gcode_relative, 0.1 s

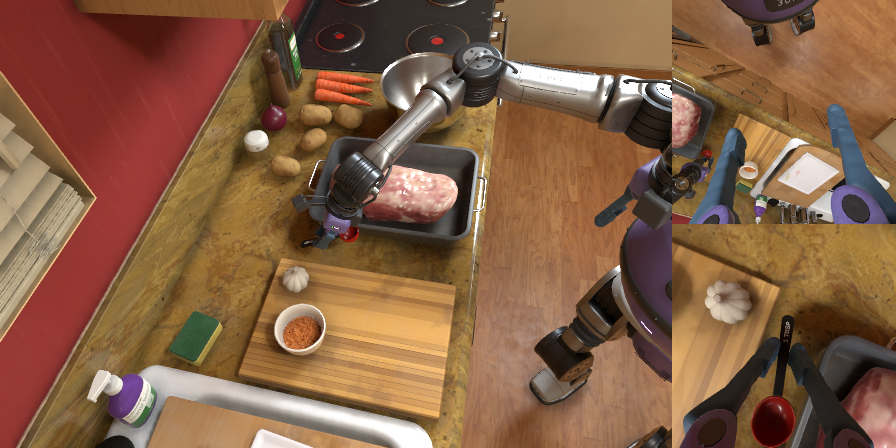R 634 -514 80, 35 -26 -90, -61 -79 -1, 12. L 372 -63 369, 0 0 -100, 0 100 0, 100. Camera 843 87 946, -23 -56 -79, -86 51 -11

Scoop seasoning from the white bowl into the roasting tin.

T1 G91 G1 X-16.1 Y15.1 Z-0.4 A0.9 B1.2 C-1.3 S0.0
